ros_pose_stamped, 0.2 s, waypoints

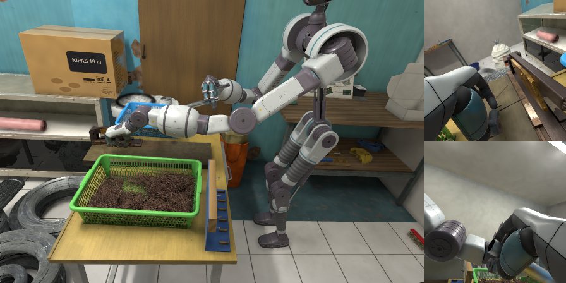R 531 125 293, -10 87 -48, 36 48 80, 24, tips 21 36 153, 30 80 154, 6 81 154. L 987 192 65, 10 -16 -98, -99 -8 -9, 0, tips 24 -44 133, 28 -67 135, 9 -55 82. Base. Camera 634 1310 816, -8 -85 -53, -100 5 8
right_pose: {position: {x: 0.5314, y: 0.1245, z: 0.2933}, orientation: {x: -0.133, y: -0.849, z: -0.493, w: 0.138}}
right_gripper: {position: 0.0245}
right_thumb: {thumb_x: 0.0214, thumb_y: 0.0356, thumb_z: 0.1530}
right_index: {index_x: 0.0299, index_y: 0.0800, index_z: 0.1544}
right_middle: {middle_x: 0.0060, middle_y: 0.0809, middle_z: 0.1542}
left_pose: {position: {x: 0.9869, y: 0.1922, z: 0.0647}, orientation: {x: 0.727, y: -0.679, z: 0.095, w: 0.025}}
left_gripper: {position: 0.0000}
left_thumb: {thumb_x: 0.0244, thumb_y: -0.0441, thumb_z: 0.1333}
left_index: {index_x: 0.0280, index_y: -0.0675, index_z: 0.1353}
left_middle: {middle_x: 0.0086, middle_y: -0.0548, middle_z: 0.0817}
base: {forward: 0.0000, left: 0.0000, turn_left: 0.000}

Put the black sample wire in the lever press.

right_pose: {position: {x: 0.5320, y: 0.1237, z: 0.2942}, orientation: {x: -0.132, y: -0.851, z: -0.489, w: 0.139}}
right_gripper: {position: 0.0100}
right_thumb: {thumb_x: 0.0203, thumb_y: 0.0397, thumb_z: 0.1526}
right_middle: {middle_x: 0.0060, middle_y: 0.0810, middle_z: 0.1543}
left_pose: {position: {x: 0.9921, y: 0.1649, z: 0.0553}, orientation: {x: 0.725, y: -0.682, z: 0.085, w: 0.030}}
left_gripper: {position: 0.0004}
left_thumb: {thumb_x: 0.0248, thumb_y: -0.0465, thumb_z: 0.1319}
left_index: {index_x: 0.0282, index_y: -0.0637, index_z: 0.1330}
left_middle: {middle_x: 0.0086, middle_y: -0.0548, middle_z: 0.0816}
base: {forward: -0.0003, left: 0.0006, turn_left: -0.001}
